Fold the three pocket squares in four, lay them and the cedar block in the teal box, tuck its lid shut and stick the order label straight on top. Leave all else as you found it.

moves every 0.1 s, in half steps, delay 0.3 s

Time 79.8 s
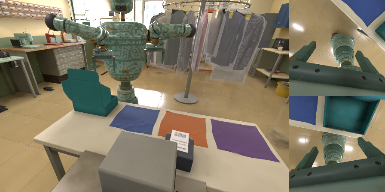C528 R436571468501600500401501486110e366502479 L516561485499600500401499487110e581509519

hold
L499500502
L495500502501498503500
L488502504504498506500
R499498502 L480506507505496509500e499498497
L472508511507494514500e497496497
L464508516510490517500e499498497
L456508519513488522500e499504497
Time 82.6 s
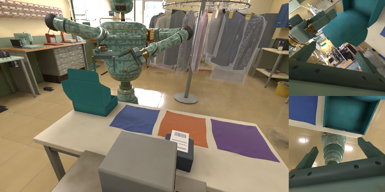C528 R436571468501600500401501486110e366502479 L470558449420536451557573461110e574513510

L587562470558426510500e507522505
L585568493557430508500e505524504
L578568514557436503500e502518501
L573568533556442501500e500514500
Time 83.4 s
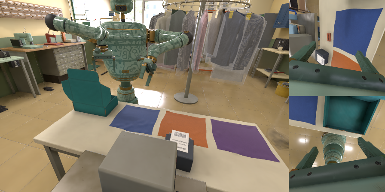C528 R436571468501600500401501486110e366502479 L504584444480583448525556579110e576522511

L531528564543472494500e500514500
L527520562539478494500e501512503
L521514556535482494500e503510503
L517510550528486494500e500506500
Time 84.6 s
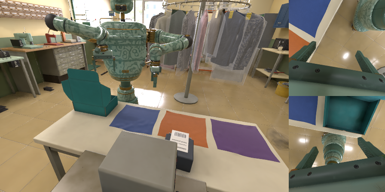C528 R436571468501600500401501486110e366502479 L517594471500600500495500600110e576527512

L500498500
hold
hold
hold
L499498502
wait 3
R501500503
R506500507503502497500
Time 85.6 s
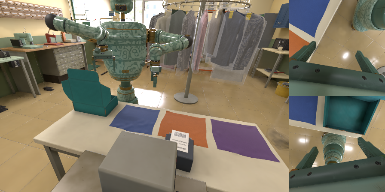C528 R436571468501600500401501486110e366502479 L517594471500600500495500600110e576527512

R515502512505504493500e498502499
R521502517508506490500e503500499
R531502525514508486500e505500498
R540500529517512483500e506506496
R548498536521516480500e506504496
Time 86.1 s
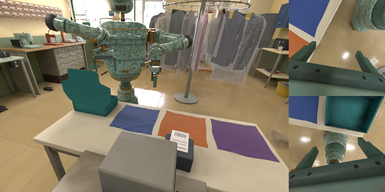C528 R439571471505600504401505488110e366502479 L517594471500600500495500600110e576527512

R557494542525522475500e506508496
R564488545528526472500e508504497 L500498500
R570482545535530471500e506508496
R579472546540536471500e509510495
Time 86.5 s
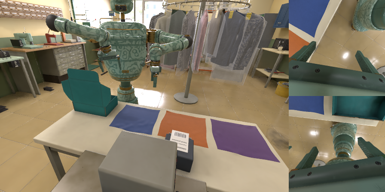C528 R449571478521596517402521502110e368503478 L517594471500600500495500600110e577527512

R584464542544542470500e509512493
R587454535549546470500e509512493
R590446523555552470500e509514493
R590440507561560470500e509518493
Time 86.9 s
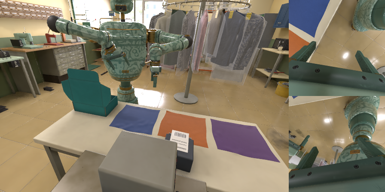C528 R468564488550579536416535540110e370505476 L517594471500600500495500600110e576526512

R588436490567566473500e511514494
R583438470570568476500e514516493
R576444450573572479500e512520492
R561456432575576484500e514522493
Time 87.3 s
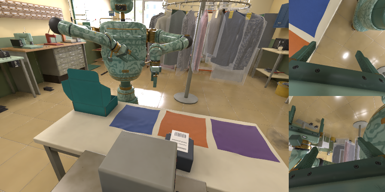C528 R485553489576553537445523580110e373507475 L517594471500600500495500600110e576527512

R547472413578580488500
R532490403581582491500
R514504398581582491500e513518494
R497510398580580493500e506518496
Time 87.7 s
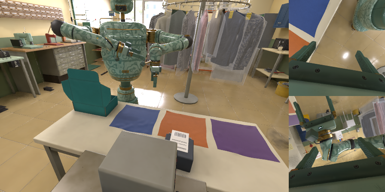C528 R499544472596527506504467594110e377510473 L517594471500600500495500600110e576527512

R478524403581580496500e503516497
R465540415580578499500e503514497
R454552432577576502500e505510498
R444558450574574503500e505510498
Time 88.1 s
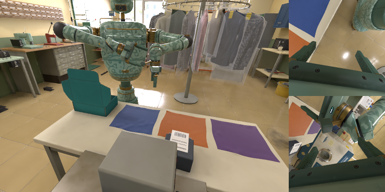C528 R497548451589532467544422544110e379513472 L517594471500600500495500600110e576527512

R438560467571572506500e505510498
R435564485567566509500e507506498
R433562501562562512500e504502500
R432558518559558515500e503506499
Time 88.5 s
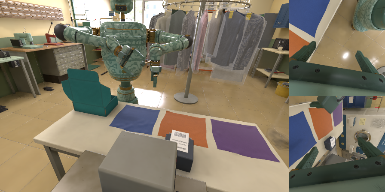C528 R487559442568554451552417480110e379515472 L517594471500600500495500600110e577527512

R436550533555554518500e505506498
R439544540550548520500e507504498
R443534546546542520500e507504498
R448526550541536521500e507504498
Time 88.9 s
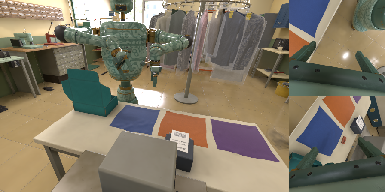C528 R472573446538583460536447423110e380517472 L517594471500600500495500600110e577527512

R452520550537532521500e507504498
R458512546531526519500e503502499
R462508543528522517500e503504499
R467504539524518516500e503504499
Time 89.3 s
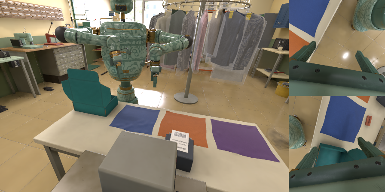C528 R461578456517596479519476405110e380518471 L517594471500600500495500600110e576527512

R473500535520514514500e504502500
R478498528516510513500e504502500
R483498521513508510500e504500500
R490498515508506507500e503502499
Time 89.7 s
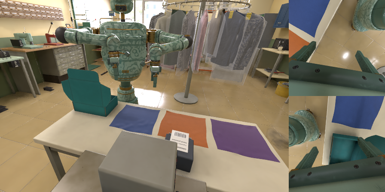C528 R455579463506600493509493401110e380519471 L517594471500600500495500600110e577527512

R494498509505504504500
hold
hold
R497498501
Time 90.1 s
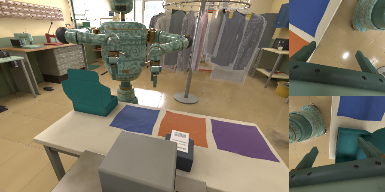C528 R452579466500600500505500400110e381519471 L517594471500600500495500600110e576527512

B502505495
B506515487
B511526476
B516536467
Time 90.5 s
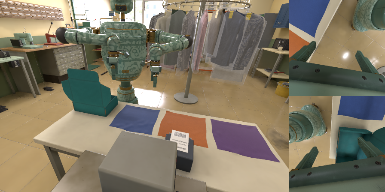C528 R452579466500600500504500400110e381519471 L517593470500600500496500600110e577527511

B520545459
B523552454
B526556449
B527558447
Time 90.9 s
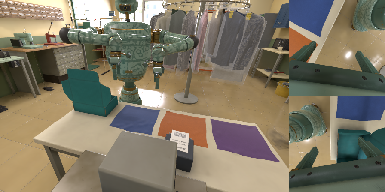C528 R458579462500600500495500400110e387519474 L523594461500600500505500600110e586527496

B527559447
R500500500 B526556449
B524551453
B520545459
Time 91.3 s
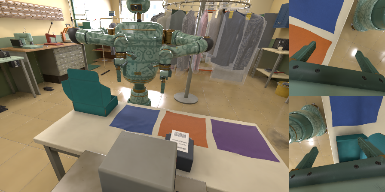C528 R469579453500600500478500403110e400519478 L532594441500600500522500598110e599527468

B516537466
B511526476
B506515486
hold
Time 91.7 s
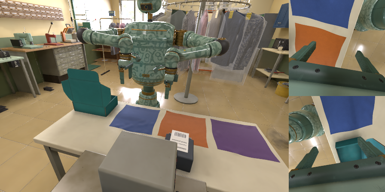C528 R474579447500600500467500405110e409519479 L536594428500600500532500595110e606527444

hold
hold
hold
hold
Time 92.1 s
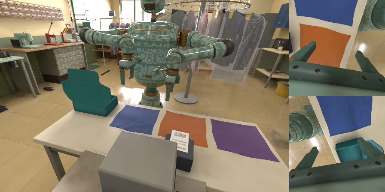C528 R475579446500600500465500406110e411519479 L536594425500600500535500594110e607527439

R497516481500500500487 L484508492500500500491
R491536462500500500464 L466518482500500500476
R487556445 L452528470
R488570439500498500488 L444536463500500500479
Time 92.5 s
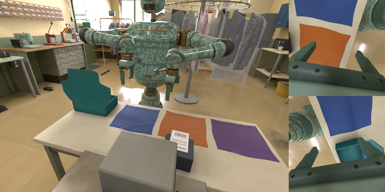C528 R474581444500600500465500406093e411520479 L534595424500600500535500594088e606527439

R488582448 L441544464
R491588462 L446548468
R494596476 L456558474
R498596488 L467566480
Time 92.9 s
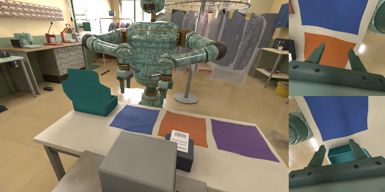C528 R472597432500600501466501406065e416531476 L522604417500600501535499594065e593532435

R501580496497500501500 L481560488497500501500
R502556501 L491544494
R501530503 L498522499
hold
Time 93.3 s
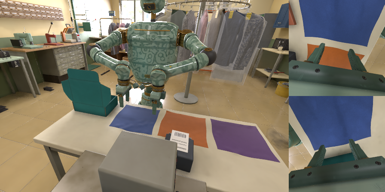C528 R471616429500600501465501406065e420543477 L516616413500600501535499594065e583541435

hold
hold
hold
hold
R499498502
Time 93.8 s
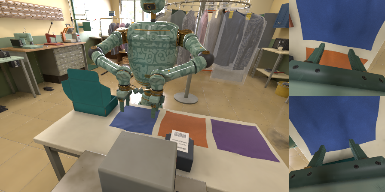C528 R471618429500600500465500406065e421546477 L516618413500600500535500594065e582543435

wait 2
R500498500
hold
R500502500 L500502500
R497514501 L497516501
R495530502 L495532502
R492546503 L492546503500498500500
R491556505 L491554505
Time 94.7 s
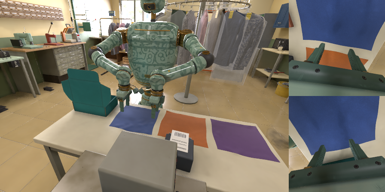C528 R471620429500600500465500406065e421546477 L515621413500600500535500594065e582543435

R492548503498498499500 L492548503
R495532502 L495534502
R497516501 L497516501
hold
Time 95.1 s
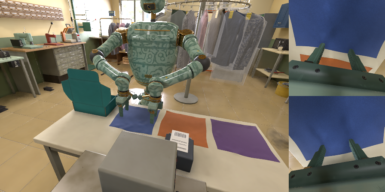C528 R469630430500600500466500406065e422552479 L514630414500600500534500594065e578550437

hold
hold
R499510502499500502490 L499510502500500500490
R500508500499500502490 L497510503500500500490
R500506500500500500490 L499510502500500500490
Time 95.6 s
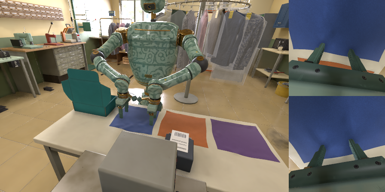C528 R469631430501600500466500406065e423553480 L513631414500600500534500594065e577550438

R497506501500500500490 L502510501499500502490
R497506501499500502490 L503510499499500502490
R497506503499500502490 L504510500500500500490
R496506500500500500490 L504510500500500500490
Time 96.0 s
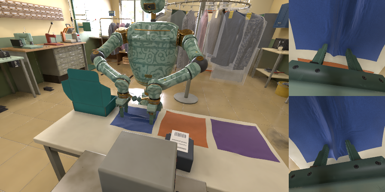C528 R469631430501600500466500406046e422553480 L513631414500600500534500594046e577551438

R496508500502500501490 L505510498498500499490
R496506500501500503490 L505510498498500499490
R495506502499500502490 L505508498500500500490
R496504500500500500491 L505506498500500500490
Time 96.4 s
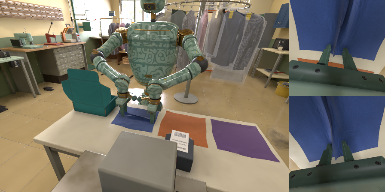C528 R469631430501600500466500406026e422553480 L513631414500600500534500594027e578551438

R496500500500500500492 L504502500500500500491
R496498500501500503495 L504500500500500500493
R497494501499500502500 L504496500498500499500
R500476500495500502500 L503478499496500500495
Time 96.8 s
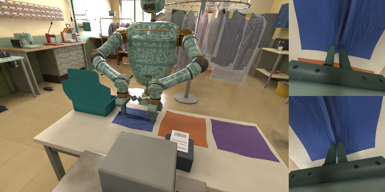C528 R468630430501600500466500406007e422553480 L514631414500600500534500594008e578551438

R499454497490500503500 L499454497490500503500
R499434491487500506500 L498432493485500505500
R502422484482500508500 L498422488483500506500
R503418475477500508500 L498418478477500508500
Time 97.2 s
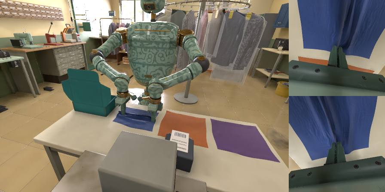C528 R468627430499600497466497406002e419550480 L514628413499600498534502594002e580548437

R504420469475500509500 L499420470473500509500
R504424458470500512500 L500422461470500512500
R503430454468500511500 L502428456470500512500e529466498
R504444458473500509500 L503444460475500509500
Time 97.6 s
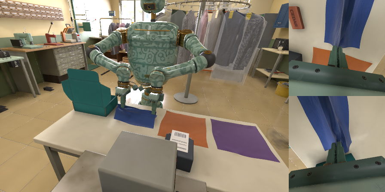C528 R468610426494598483467482407002e416541478 L514611409494598483534518592002e587539435

R502460467480500507500 L502462468480500507500
R503478482490500504500 L501480481488500504500
hold
hold
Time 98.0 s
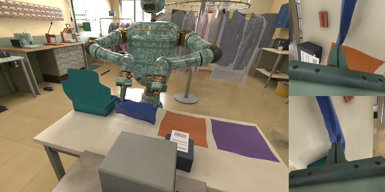C528 R469597417487592463469461413002e417535476 L514598401486592464531539587002e592534435

L499500502
hold
hold
R499500502 L499500502
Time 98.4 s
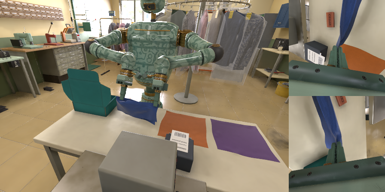C528 R469595415486591461469458415002e418535476 L514596399486591460531542585002e593534435

hold
hold
hold
hold
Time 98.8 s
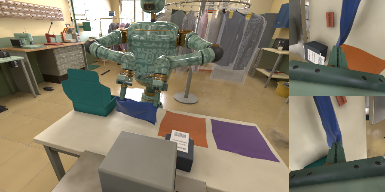C528 R469595415486591461469458415002e418535476 L514596399486591460531542585002e593534435

hold
hold
hold
hold
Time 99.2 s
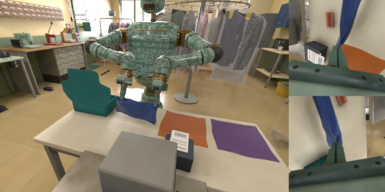C528 R469595415486591461469458415002e418535476 L514596399486591460531542585002e593534435

R500522500497500501500 L500522500
R498546499496500500500 L500546500497500501500
R501566503495500502500 L501566503495500502500
R504572512495500502500 L504572512495500502500
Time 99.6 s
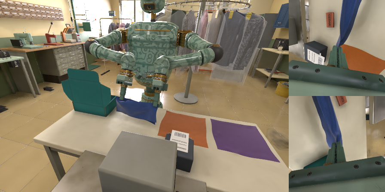C528 R469596415486591460469458415002e418536476 L514597399485591460531542585002e592535435

R514558540 L514558540
R524538565501500498500 L524538565502500501500
R529528578505500498500 L529528578505500498500
R529528580 L529528580
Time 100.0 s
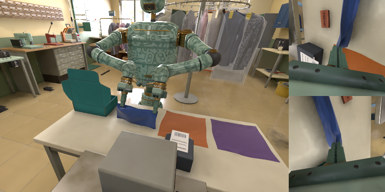C528 R470611419484589458470455416002e419545478 L515612402485589458530545584002e593543438

R526536575 L524534576
R524542570e507528509 L525544572e518524516
R524544570e512530509 L524546570
R525542568 L525542568
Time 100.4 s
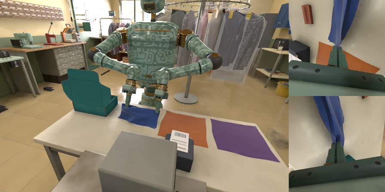C528 R476617433485590460469457415002e419550480 L520618417485590460531543585002e599548441

R520532557498498499500 L520530557
R515520543497498501520 L515520543497500501520
R509510525500500500500 L508510524500500500500
R506502513505500498500 L505504515505500498500
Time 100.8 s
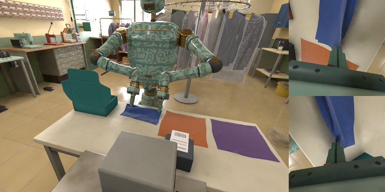C528 R481626448485590460469457415002e421557483 L526627432485590460531543585002e602554445

R504500517513500494500 L505498515512500496500
R508500524520500493500 L508498523520500493500
R511500528524500492500 L509498527523500492500
R509492525524500492508 L509494527525500491508
